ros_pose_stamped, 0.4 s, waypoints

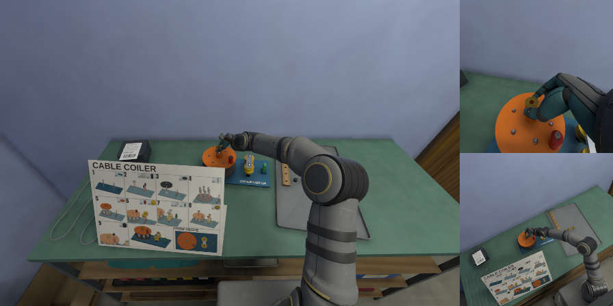R 638 191 146, 12 64 -76, 98 -17 1, 12, tips 13 21 104, 13 54 105, 6 37 56. Base. Camera 23 157 675, 74 -1 -68, -2 -100 0
pose: {position: {x: 0.6379, y: 0.1905, z: 0.1456}, orientation: {x: -0.717, y: -0.603, z: -0.268, w: 0.222}}
gripper: {position: 0.0120}
thumb: {thumb_x: 0.0131, thumb_y: 0.0212, thumb_z: 0.1045}
index: {index_x: 0.0127, index_y: 0.0543, index_z: 0.1051}
middle: {middle_x: 0.0058, middle_y: 0.0373, middle_z: 0.0557}
base: {forward: 0.0000, left: 0.0000, turn_left: 0.000}

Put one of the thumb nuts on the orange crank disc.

pose: {position: {x: 0.6390, y: 0.1908, z: 0.1416}, orientation: {x: -0.717, y: -0.601, z: -0.268, w: 0.229}}
gripper: {position: 0.0000}
thumb: {thumb_x: 0.0131, thumb_y: 0.0265, thumb_z: 0.1034}
index: {index_x: 0.0133, index_y: 0.0487, index_z: 0.1040}
middle: {middle_x: 0.0058, middle_y: 0.0373, middle_z: 0.0558}
base: {forward: 0.0001, left: 0.0001, turn_left: 0.000}
